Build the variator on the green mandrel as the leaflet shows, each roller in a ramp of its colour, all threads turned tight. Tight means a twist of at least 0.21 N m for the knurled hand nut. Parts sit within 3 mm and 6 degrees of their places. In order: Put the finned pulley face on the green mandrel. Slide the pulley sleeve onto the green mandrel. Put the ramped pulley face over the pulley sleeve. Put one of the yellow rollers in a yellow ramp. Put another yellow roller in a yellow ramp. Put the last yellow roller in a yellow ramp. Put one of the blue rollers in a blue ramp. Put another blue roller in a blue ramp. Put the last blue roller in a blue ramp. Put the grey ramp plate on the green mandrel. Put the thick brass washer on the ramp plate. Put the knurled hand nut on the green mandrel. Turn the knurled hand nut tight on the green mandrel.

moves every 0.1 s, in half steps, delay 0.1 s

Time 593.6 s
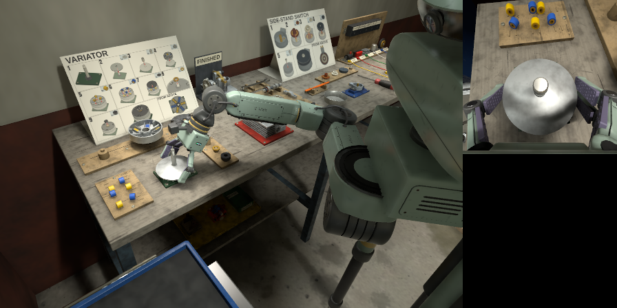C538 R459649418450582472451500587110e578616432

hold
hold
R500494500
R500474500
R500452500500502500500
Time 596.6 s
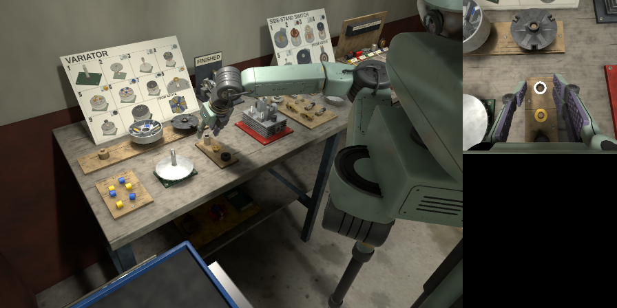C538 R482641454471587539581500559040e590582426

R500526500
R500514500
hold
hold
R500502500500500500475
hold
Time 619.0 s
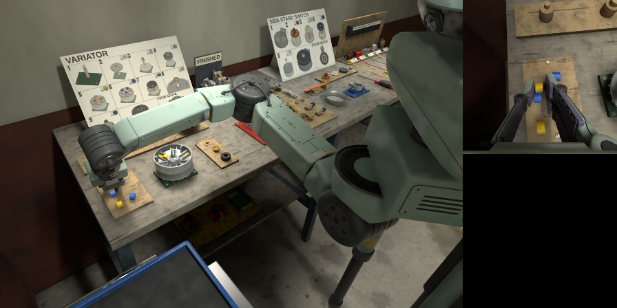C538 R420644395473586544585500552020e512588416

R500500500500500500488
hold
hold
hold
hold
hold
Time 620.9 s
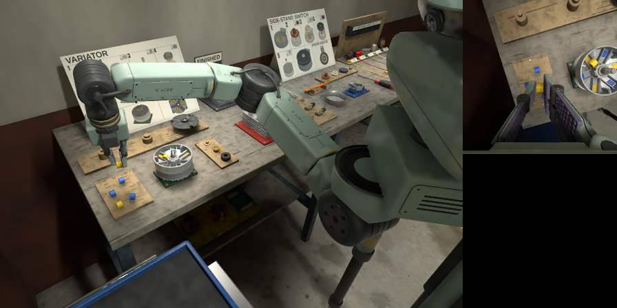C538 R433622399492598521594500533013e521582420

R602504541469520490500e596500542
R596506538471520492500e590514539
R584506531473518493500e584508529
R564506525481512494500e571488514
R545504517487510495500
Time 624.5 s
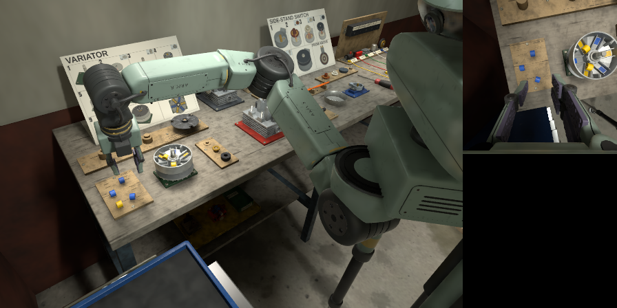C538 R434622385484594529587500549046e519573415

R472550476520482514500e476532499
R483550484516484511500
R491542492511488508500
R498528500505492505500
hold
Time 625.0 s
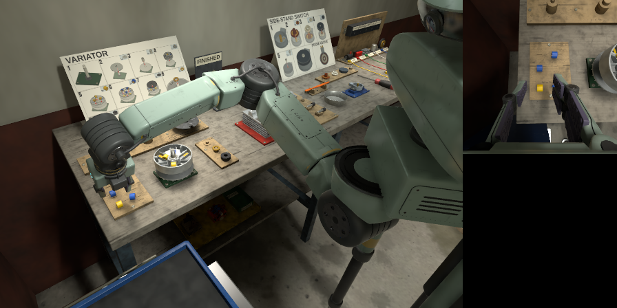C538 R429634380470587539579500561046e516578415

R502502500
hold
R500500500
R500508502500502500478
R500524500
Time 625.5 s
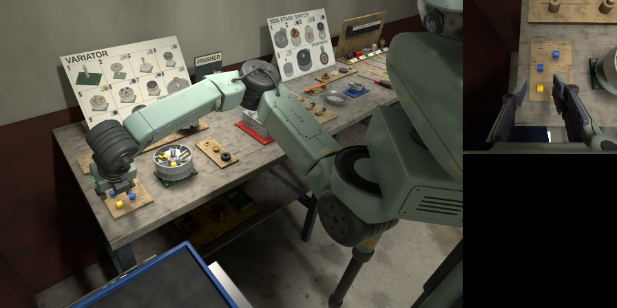C538 R429635381469587539579500561046e516579416

R500532500500502500500
R500532500
R500528500
R500524498
R500516500
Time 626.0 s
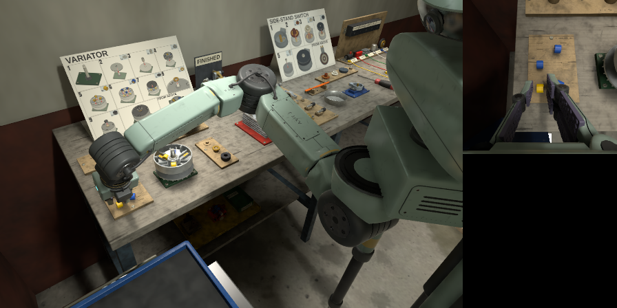C538 R429642381470587540580500560024e515582416

R500508500
R500502500
hold
R500500500500500500484
hold
hold
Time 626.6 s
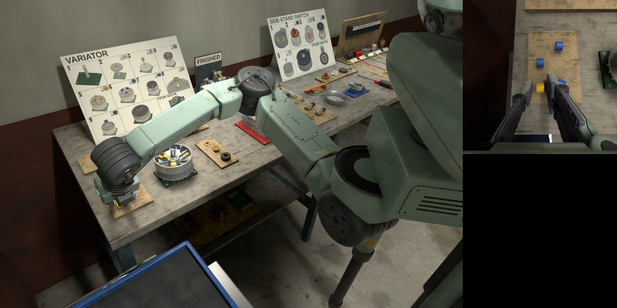C538 R429644381470587540580500560023e515583416

hold
hold
hold
hold
hold
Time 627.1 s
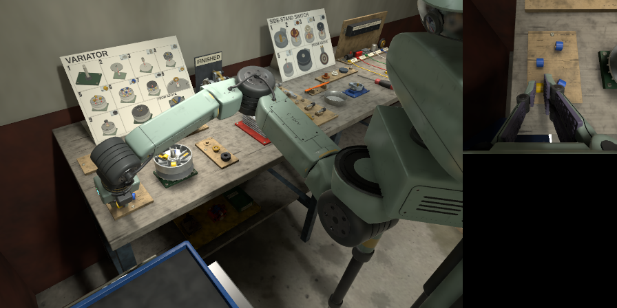C538 R429644381470587540580500560013e515583416

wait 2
R500480500498496500500
R500458500496488497500
R504440503493472493500
R505432505488458487500
R512434513487450485500
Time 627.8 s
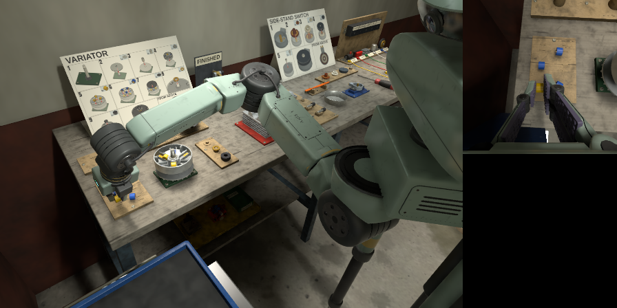C538 R429635381468589532570500571013e520580419

R518444520487448483500
R527456530489448484500
R533468537491448482500
R542480547494448480500
R548490555496446481500
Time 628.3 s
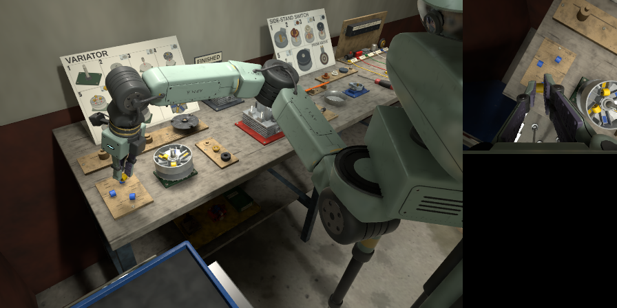C538 R436622388473596508531500595013e532582425

R552498564498446479500
R554504566500448480500
R558504569502448478500
R560504567504446478500e531498508
R558504567506446479500e532480502
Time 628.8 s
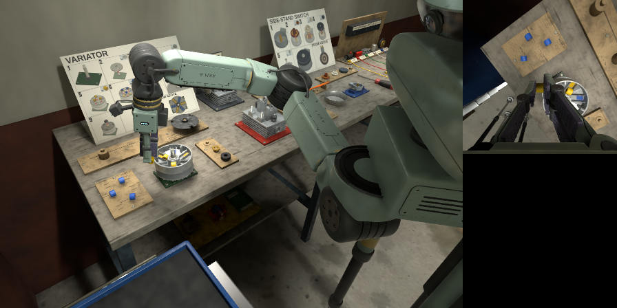C538 R450622405490599498483500599013e541586429

R556504566508448481500e533476500
R549502561507454483500e529468496
R543502551507460485500e527470495
R533500539508470489500
R523500527505478493500
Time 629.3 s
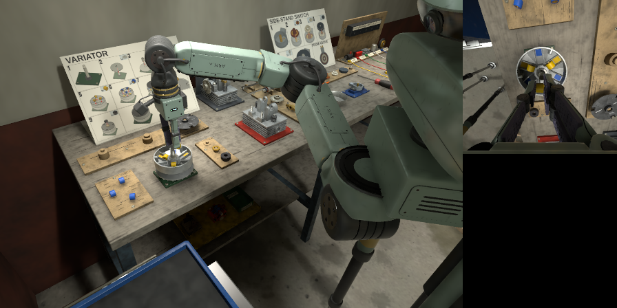C538 R464623420505600503444500583013e549579428

R511500515
hold
hold
hold
R498518500502498500500
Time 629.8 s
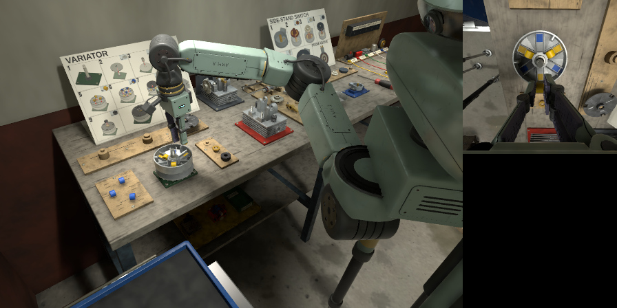C538 R466623423507600505439500579013e550579428

R498532500500496500500
R500534500500496500500
R500526500
R500524500
R500520500
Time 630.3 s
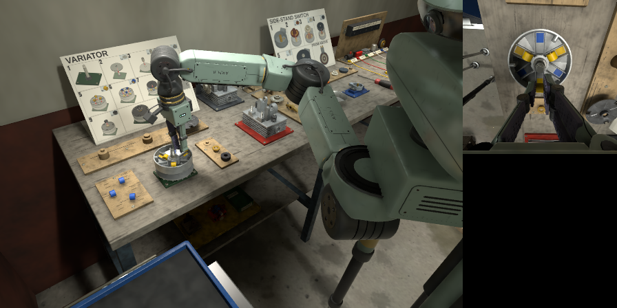C538 R466630423507600506437500577013e550583430

R500512500
hold
hold
R500500500500500500510
R500500500500500500504
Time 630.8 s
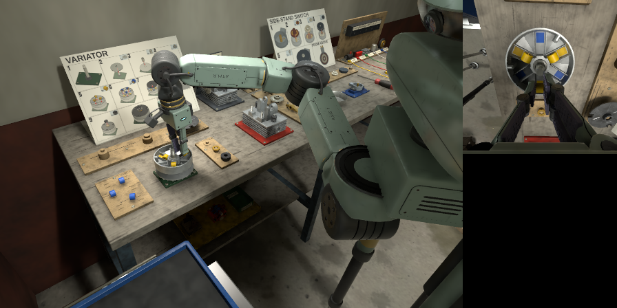C538 R466632423507600506437500577014e550584430

hold
hold
R500496500
R500478500
R498458500500502502500
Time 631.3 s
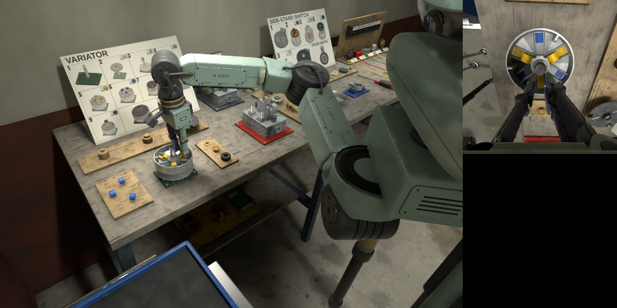C538 R466630423507600506437500577017e550583430

R493448496495518505500
R485452493492534511500
R468468485491546515500
R454482476493550517529
R443494470493550517500
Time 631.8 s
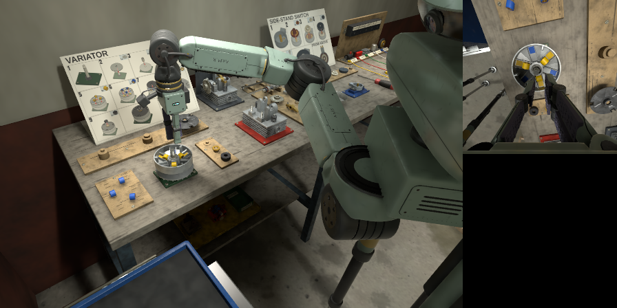C538 R459620420497600499463500593019e549579428

R437498469494550519500
R433500468496552520500
R435500469498552520500
R435500469500552520500
R436502471502550521500
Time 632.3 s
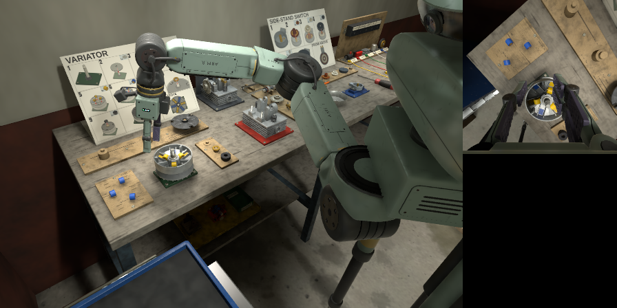C538 R442620412480598502509500600046e542577426

R440506472504550519500e467506493
R450510476507550518500e464514495
R453514478508552520500
R459520482509552518500
R464528485511550516500e460510488
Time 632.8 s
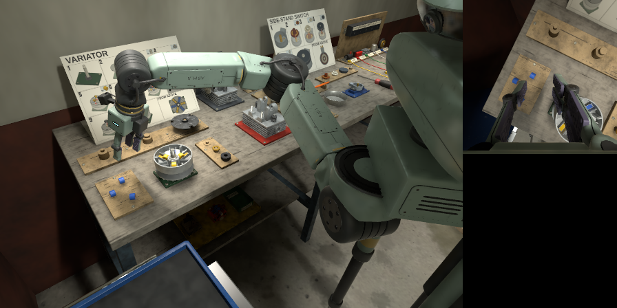C538 R429623406469593520553500585046e533576423

R468538485511550515500e451524488
R477544491511546515500
R487542495512540513500
R495534497509530508500
R498524500505520505500
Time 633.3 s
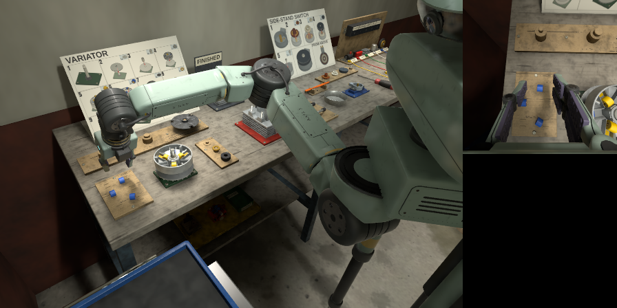C538 R423633403470587540581500559046e522579419

R502514502
hold
R500500500500500500500
hold
R500502498500500498478
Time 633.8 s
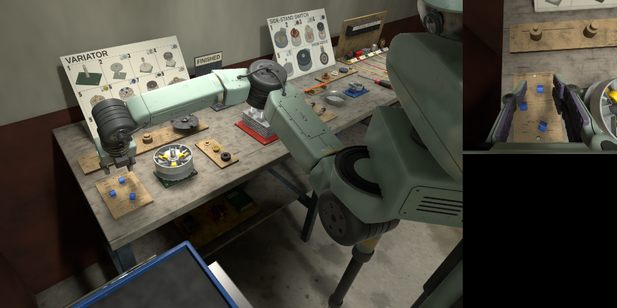C538 R423635404471586543583501555046e521580419

R500516498
R500530500
R500534500
R500530500
R500524500
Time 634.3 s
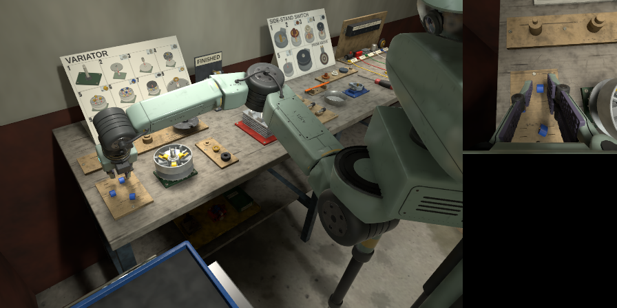C538 R423641403472586543583500555024e520583420

R500522500
R500514500
hold
hold
R500500500500500500484
hold
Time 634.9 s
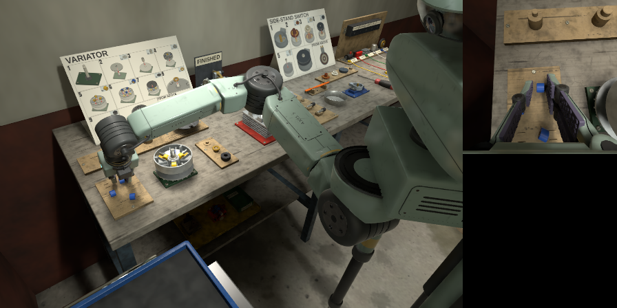C538 R423644403472586543583500555024e520584420

hold
hold
hold
hold
hold
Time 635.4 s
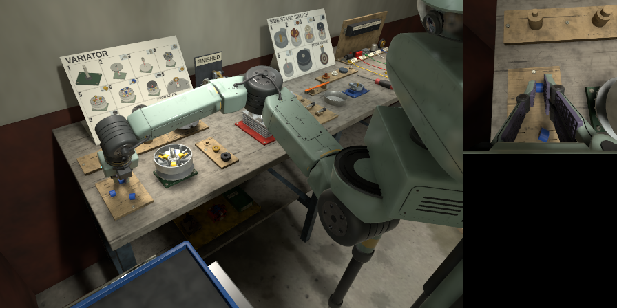C538 R423644403472586543583500555013e520584420

hold
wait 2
R500480500
R502458500500504500500
R505432503500512500500
R513418509500518500500
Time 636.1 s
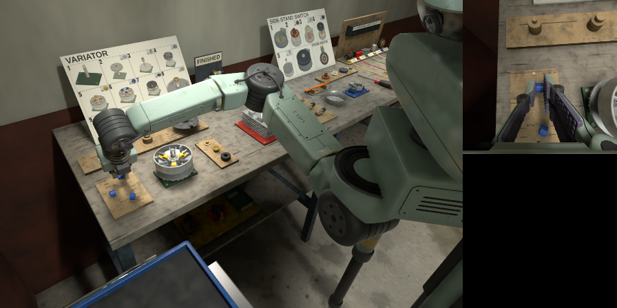C538 R424636404473586544585500552013e520580419

R531418520498524500500
R550432535498526500500
R568456546500526500500
R579480553500524498500
R583496553500522498500
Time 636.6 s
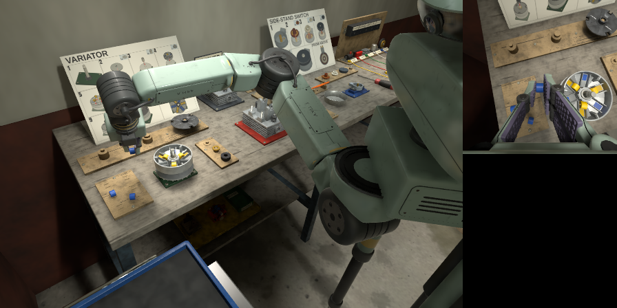C538 R438621413483586548594501533013e531572420

R583504553498520498500
R574506548498518498500
R561504541500516500500
R547504532500512500500
R531502520500508498500
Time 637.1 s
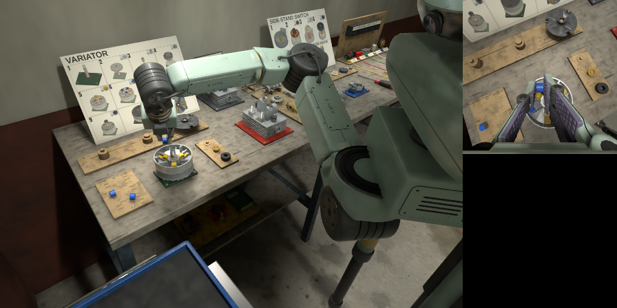C538 R456622424490587549598501518013e547571425

R516502511
R505500503500502500500
R500500500
hold
R498504500
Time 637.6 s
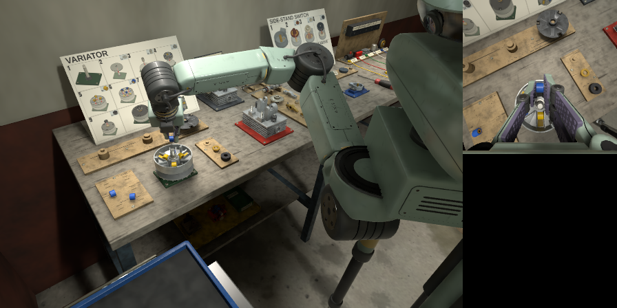C538 R458622426492587549599500516013e548571425

R500520500500498500500
R500538500500496500500
R500540502500496500500
R500532500
R500526500
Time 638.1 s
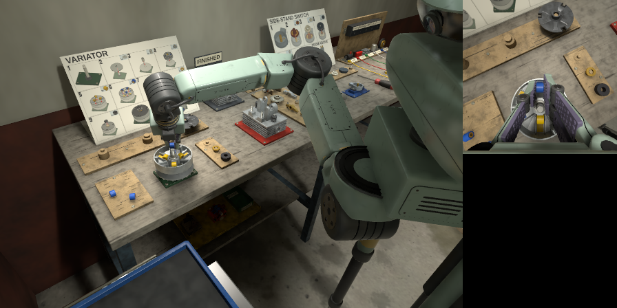C538 R458630426491587549598500518013e549574426

R500524500
hold
R500504500
hold
hold
hold
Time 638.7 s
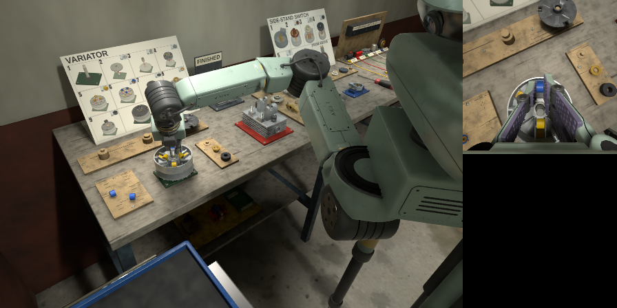C538 R458633426491587549598500518013e548576427

R500500500500500500510
R500500500500500500504
hold
hold
R500488500
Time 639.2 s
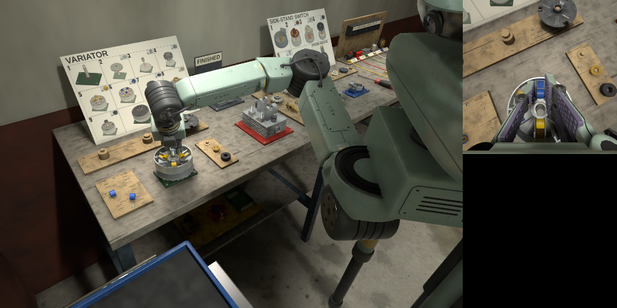C538 R458633426491587549598500518017e548576427

R500464500
R494442491
R484434470
R468446447
R454472423500502500500e429486476
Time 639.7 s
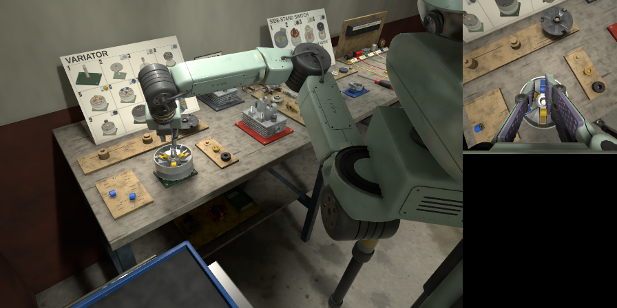C538 R454620420491587549598500518017e544569423

R447492410500502500529
R444502405500502500500
R444510405
R447522410500502500500
R456540424498502500500
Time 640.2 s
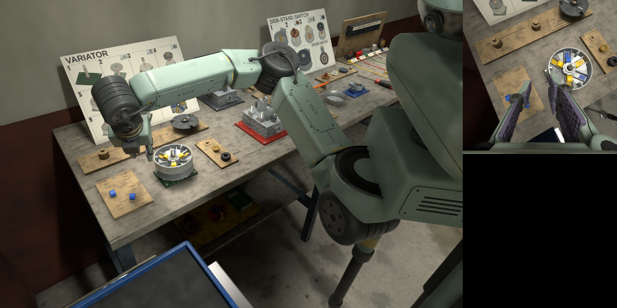C538 R440621396492587549599500516039e521569414

R468556445
R480562467
R491552486
R497532495
hold
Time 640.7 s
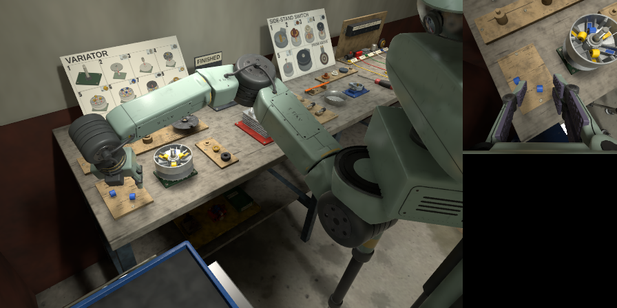C538 R435634388493587549599500516046e513574411

R500502500
hold
hold
R500516500500498500478
R502532500500496500500
R502536500
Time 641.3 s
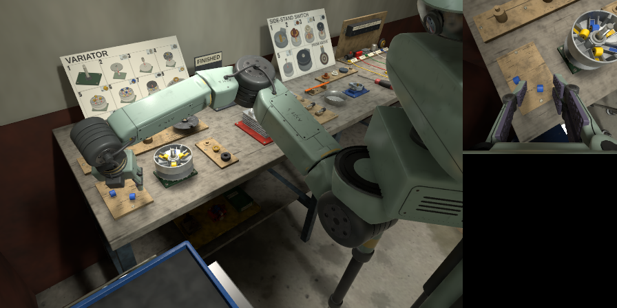C538 R435637388492587548599500517044e513576412

R500528502
R500526500
R500522500
R500514500
hold
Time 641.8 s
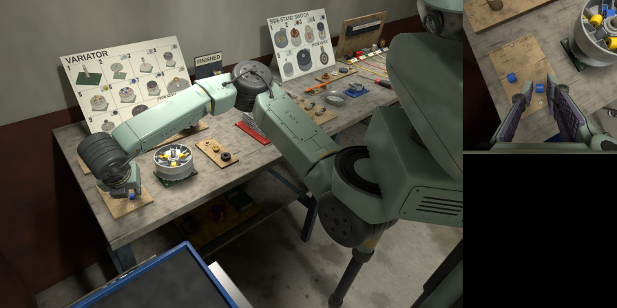C538 R435644388491587548598500518024e512579413

hold
R500500500500500500484
hold
hold
hold
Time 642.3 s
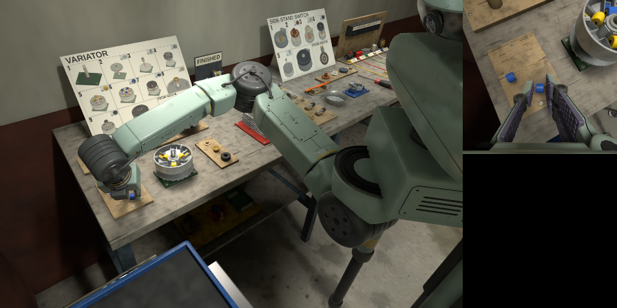C538 R435644388491587548598500518014e512579413

hold
hold
hold
hold
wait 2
R500478500500494500500
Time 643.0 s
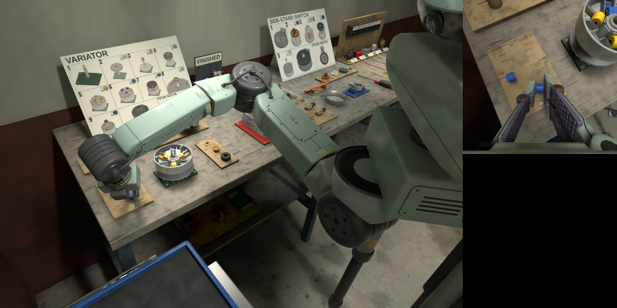C538 R435644388491587548598500518013e512579413

R500452500500486500500
R505426503498470500500
R510416510496456499500
R524422523496446499500e579492542
R538438534496444497500e589528557
